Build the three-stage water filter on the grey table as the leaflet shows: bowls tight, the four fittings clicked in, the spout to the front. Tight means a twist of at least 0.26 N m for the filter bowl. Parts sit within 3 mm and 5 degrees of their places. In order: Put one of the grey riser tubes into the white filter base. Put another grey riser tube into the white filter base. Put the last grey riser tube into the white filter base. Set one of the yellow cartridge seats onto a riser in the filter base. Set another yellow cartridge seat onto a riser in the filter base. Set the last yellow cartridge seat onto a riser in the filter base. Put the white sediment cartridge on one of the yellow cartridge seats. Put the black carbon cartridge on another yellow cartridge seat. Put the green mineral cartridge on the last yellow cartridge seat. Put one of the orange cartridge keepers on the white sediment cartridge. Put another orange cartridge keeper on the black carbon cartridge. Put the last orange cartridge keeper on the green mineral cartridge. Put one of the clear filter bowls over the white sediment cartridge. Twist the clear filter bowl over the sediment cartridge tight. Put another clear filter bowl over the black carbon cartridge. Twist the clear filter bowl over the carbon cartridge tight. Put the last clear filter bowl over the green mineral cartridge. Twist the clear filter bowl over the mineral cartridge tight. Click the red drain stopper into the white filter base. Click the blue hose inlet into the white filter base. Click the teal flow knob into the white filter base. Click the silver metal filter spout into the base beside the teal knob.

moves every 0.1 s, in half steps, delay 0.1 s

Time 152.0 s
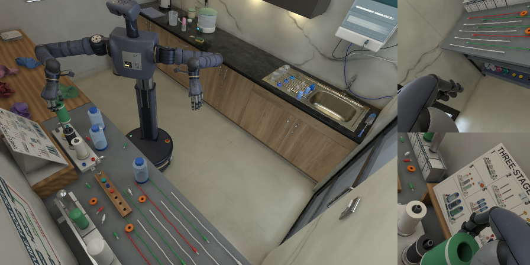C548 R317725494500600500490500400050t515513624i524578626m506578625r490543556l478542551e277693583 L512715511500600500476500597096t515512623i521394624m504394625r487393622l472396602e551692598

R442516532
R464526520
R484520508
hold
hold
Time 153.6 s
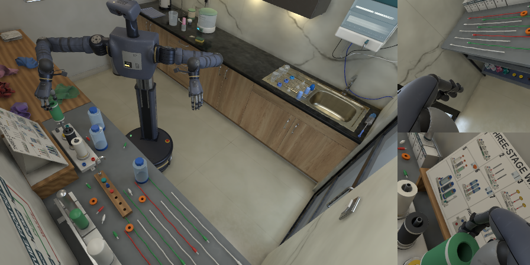C548 R311732497500600500490500400050t515513624i524578626m506578625r490543556l478542551e275691593 L512715510500600500476500597096t515512623i521394624m504394625r487393622l472396602e551692598

R500532500
R500550502
R500572500
R500586500
R502590500
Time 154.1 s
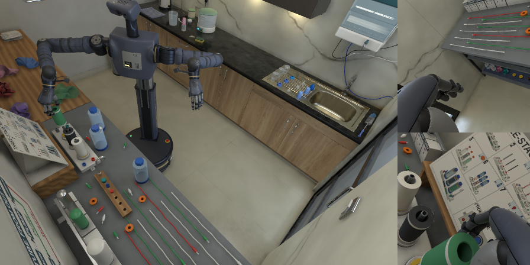C548 R310748497500600500490500400050t515513624i524578626m506578625r490543556l478542551e275694593 L512715511500600500476500597096t515512623i521394624m504394625r487393622l472396602e551692598

R502584500e502512490
R500562500
R500538500
R502528502
R500522502
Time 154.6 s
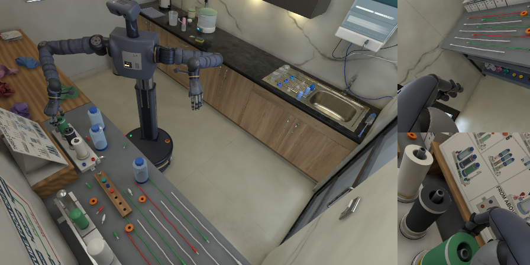C548 R311764497500600500491500400050t515513624i524578626m506578625r490543556l478542551e276697591 L512715510500600500476500597096t515512623i521394624m504394625r487393622l472396602e551692598

R500514502
hold
hold
R500502500500500500500
Rt500514499i500493499m500493499
Rt500505500i500498500m500498500
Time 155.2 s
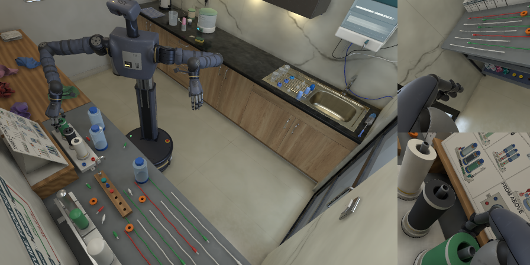C548 R311766497500600500491500400050t515513624i524577626m506578625r490543556l478542551e276697591 L512715511500600500476500597096t515512623i521394624m504394625r487393622l472396602e551692598

R500500500t500499500i500501500m500501500
Rt500498500i500503500m500502500
R500496500t500497500i500504500m500503500
R500480500t500496500i500504500m500504500
R498462500500502500500t500495500i500507500m500507500r500498504l501498503
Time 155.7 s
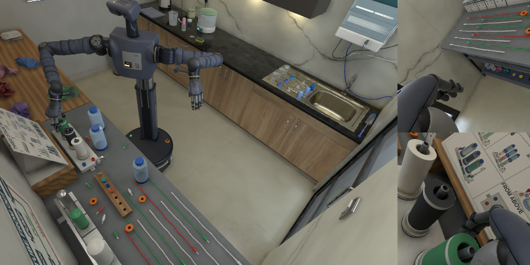C548 R311764497500600500490500400058t515509624i524582626m506582626r490543556l478542551e276697591 L512715510500600500476500597096t515512623i521394624m504394625r487393622l472396602e551692598

R496450500500506500500t500497500r500499503l500499503
R492446502500510500500r500498507l501498505
R484458502500520500500r500499504l500499503
R478472504500528500500r500500504
R476480504500532500500r500500502l500500502
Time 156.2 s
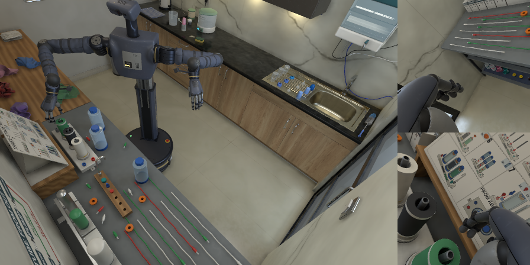C548 R307752498500600500476500403066t515506624i524587626m506587626r490541563l478540556e275694593 L512715511500600500476500597096t515512623i521394624m504394625r487393622l472396602e551692598

R476482502500534500500r500500502
R476484504500534500500r500500502
R476484504500534500500r500500502l500500502
R474484504500534500500r500499501
R474484504500534500500r500499501
